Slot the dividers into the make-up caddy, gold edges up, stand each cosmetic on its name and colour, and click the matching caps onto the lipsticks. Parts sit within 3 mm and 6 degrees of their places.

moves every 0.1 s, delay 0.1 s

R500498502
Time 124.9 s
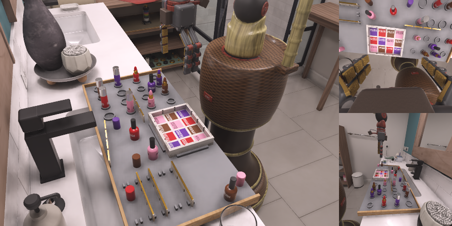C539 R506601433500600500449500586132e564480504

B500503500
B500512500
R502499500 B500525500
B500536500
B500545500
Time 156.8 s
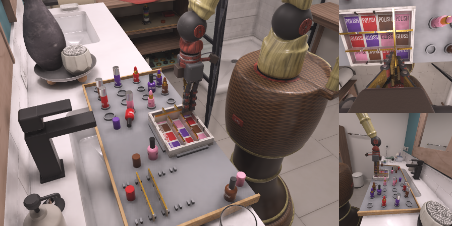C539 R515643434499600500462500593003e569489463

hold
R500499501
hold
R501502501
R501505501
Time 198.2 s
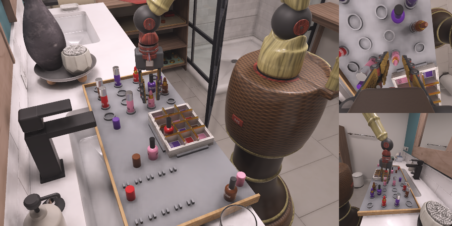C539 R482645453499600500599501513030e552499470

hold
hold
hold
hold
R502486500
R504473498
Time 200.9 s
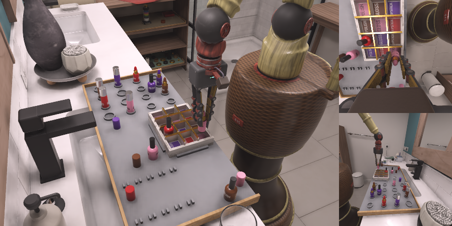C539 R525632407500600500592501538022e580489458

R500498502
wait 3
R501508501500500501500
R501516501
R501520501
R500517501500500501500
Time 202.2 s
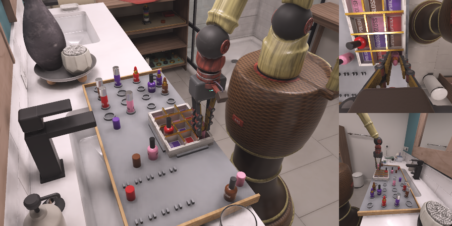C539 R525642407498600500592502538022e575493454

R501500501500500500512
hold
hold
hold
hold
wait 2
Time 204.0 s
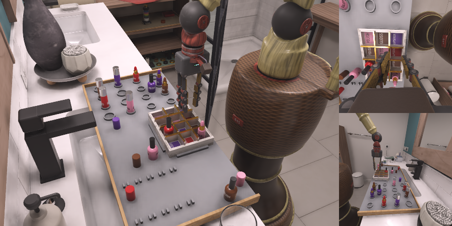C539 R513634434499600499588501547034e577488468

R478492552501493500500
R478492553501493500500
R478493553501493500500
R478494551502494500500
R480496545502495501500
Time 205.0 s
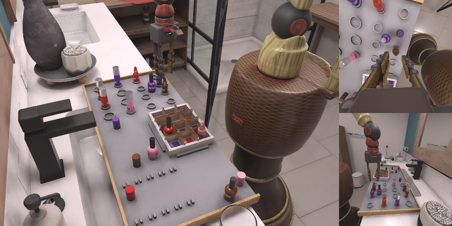C539 R495632476500600499579501561034e569489480

hold
hold
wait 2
R501499500
hold
hold
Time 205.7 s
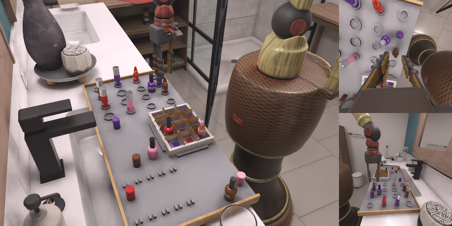C539 R495632476500600500579500561034e569489480

R502509500
R501519500
R501524500
R500522500
R502518500
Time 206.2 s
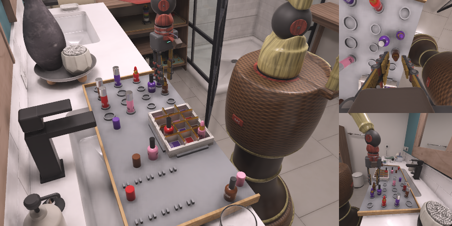C539 R495641476500600500579500561034e563493480

R502512500
R502505500
hold
hold
R501498500500500500483
hold
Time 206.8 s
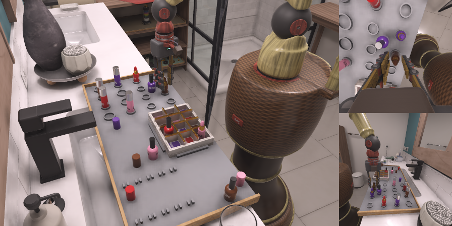C539 R495645476500600500579500561034e561494480

hold
hold
hold
hold
hold
hold
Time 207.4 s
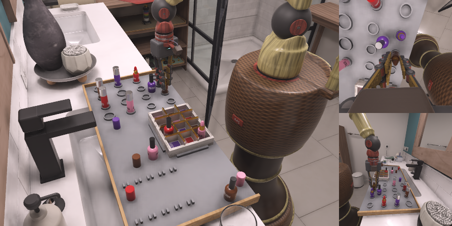C539 R495645476500600500579500561022e561494480

hold
hold
R501486499
R503474496
R508467483500502501500
R516470469500503500500
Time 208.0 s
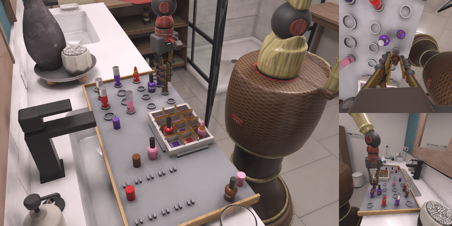C539 R496637473499600500580501560022e568491479

R520479457500505500500
R521488452500506500500
R522493450499507499500
R523493451499507499500
R523493451498508499500
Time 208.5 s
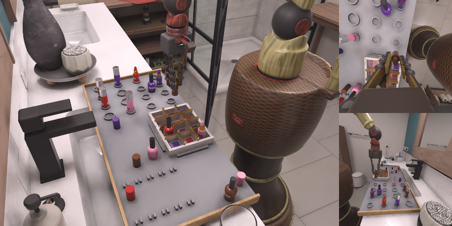C539 R507630448499600501586500551022e578487472

R523493451498508500500
R523494452499507500500
R522495454499507499500
R519500459499505499500
R515505467498503499500
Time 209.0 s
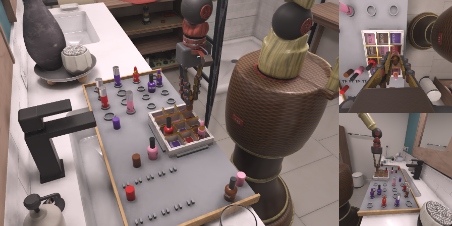C539 R518628424499600501592501540022e582487466

R509509479498502499500
R504510491
R502507498
hold
hold
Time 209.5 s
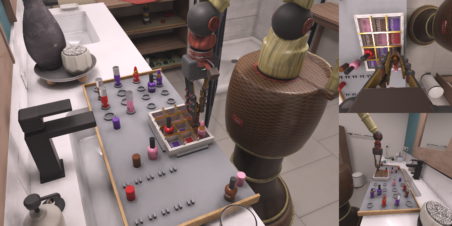C539 R521632417500600499592500538022e580488462

hold
hold
hold
R499499502
hold
hold
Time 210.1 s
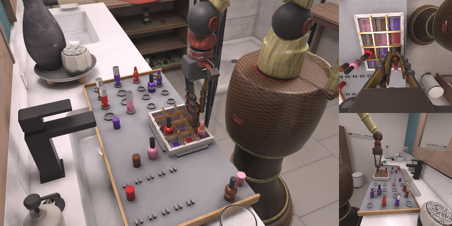C539 R521632417500600499592500538022e579488462

R500498502
hold
hold
R501507502
R501516502
R501519502
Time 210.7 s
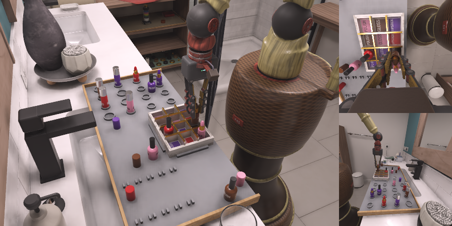C539 R521636418500600499592500538022e577490461

R500516501500500501500
R501513502
R501508502
R501503502
hold
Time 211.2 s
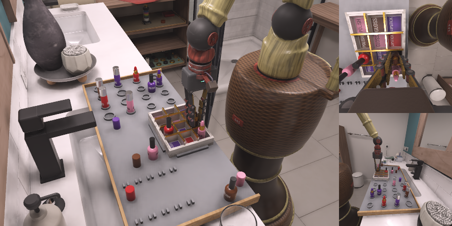C539 R521642418499600500592501538022e574492458

hold
R501499501500500500512
hold
hold
hold
hold
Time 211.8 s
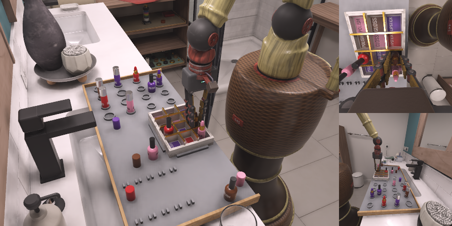C539 R521642418499600500592501538033e574492458

hold
hold
hold
R497492509
R492485519500501500500
R486482532500505500500
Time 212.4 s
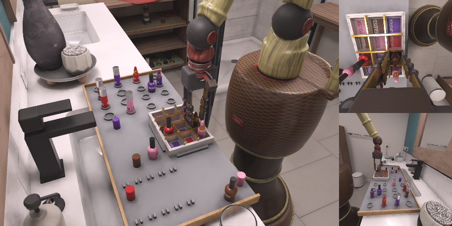C539 R519640421499600500593501538034e575491461

R483484542500510500500
R480487548500513500500
R479489549500514500500
R480491549501515500500
R480492549501515500500
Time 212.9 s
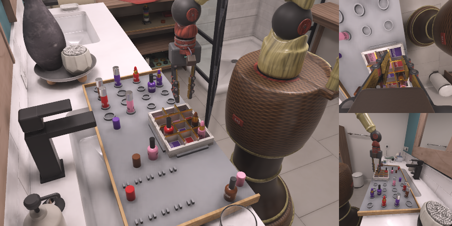C539 R509633445500600498599501516034e576488471

R479492549501515500500
R479491549501515500500
R479491549502515500500
R480492549502515501500
R481494548501515501500
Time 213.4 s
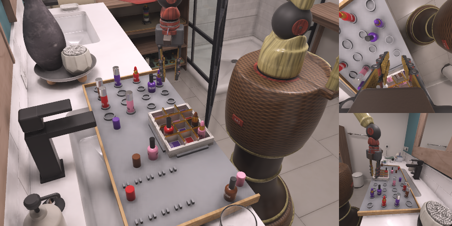C539 R498630470500600499599500489034e573488479

R481495546501513500500
R482499541501510500500
R485503533501506500500
R491506522
R496507512502501501500
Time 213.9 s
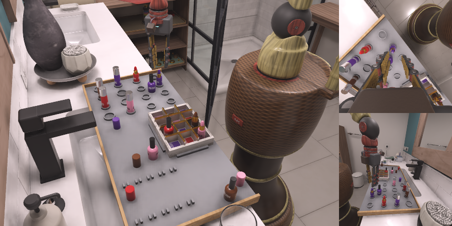C539 R489630489500600498597500474034e566490485

R500505504
hold
hold
hold
hold
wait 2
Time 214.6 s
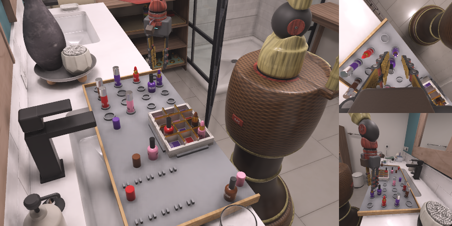C539 R489632490499600500597501474034e565491485

R502498499
hold
R502498499
hold
hold
R501509500
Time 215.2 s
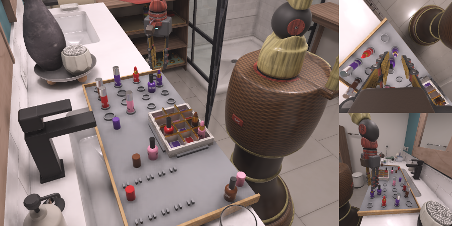C539 R489632490499600500597501474034e565491485

R501519501
R502525501
R500522500
R501517500
R502511500
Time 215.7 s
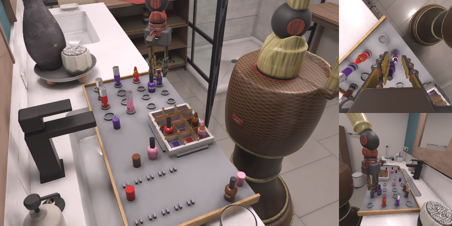C539 R489643490500600500597500474034e558495485

R502505500
hold
hold
R501498499500500500483
hold
hold
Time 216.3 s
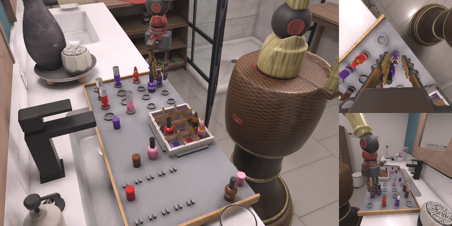C539 R489645490499600500597501474034e557496486

hold
hold
hold
hold
hold
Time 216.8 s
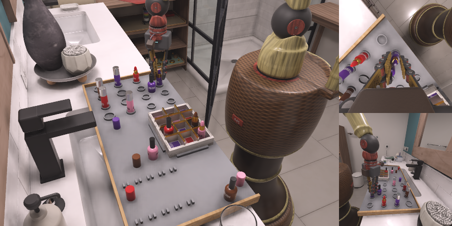C539 R489645490499600500597501474022e557496486

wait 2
R502486500
R502472499
R504457493500498500500
R508453486500495500500
R513462473500490500500
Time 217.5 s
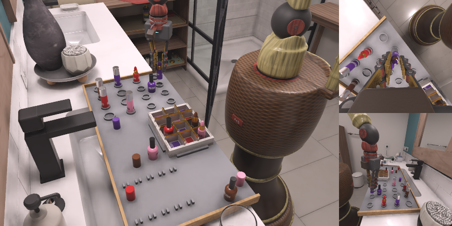C539 R490630488499600500597501477022e568490484

R518478461500485499500
R521493454500481499500
R521501453499480499500
R522504453499481499500
R522504453499481500500
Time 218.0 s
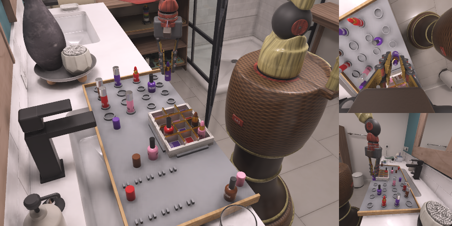C539 R500626465499600501600501508022e577487477

R522505453499481500500
R522505454498482500500
R519506459498485499500
R517508466499489499500
R512509477499493499500
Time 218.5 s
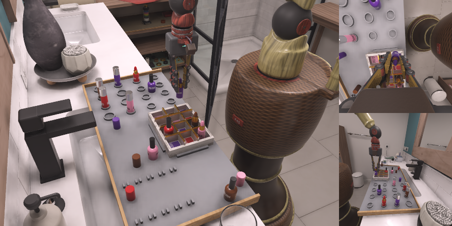C539 R510629443499600500593501536022e580487471

R507509487
R503506495
hold
hold
hold
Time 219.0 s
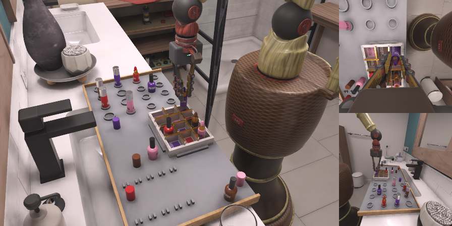C539 R512632439500600500592500538022e578488469

hold
hold
R500499502
hold
hold
hold
